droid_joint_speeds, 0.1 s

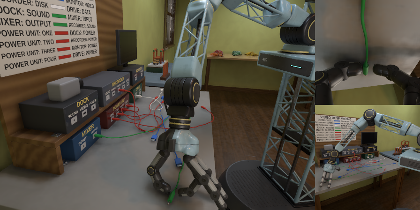R joints -8 69 34 84 -38 19 -98, 742 480 9, 11 39 -91, -87 48 10, 20, tips 0 -23 158, 30 125 157, 0 20 160, -30 125 157. Torso joints 582. Camera 847 884 421, -12 -93 -35, -99 12 2

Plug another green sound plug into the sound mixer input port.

[0.00, 0.03, -0.01, -0.02, -0.01, -0.01, -0.01, 0.88, 0.000, 0.015, 0.002, 0.000, 0.000, 0.000, 0.000, -0.012, -0.002, 0.000, 0.000, 0.000, -0.001]
